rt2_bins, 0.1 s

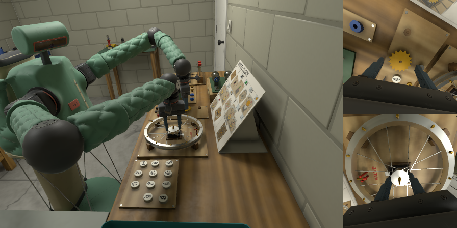R 666 -148 50, 0 0 -100, -98 -21 0, 47. L 708 104 41, 1 0 -100, 21 -98 0, 84. Base. Camera 780 -947 559, -13 87 -48, 99 10 -8

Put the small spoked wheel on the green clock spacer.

0 128 128 130 128 128 128 111 128 128 124 128 128 128 60 128 128 128
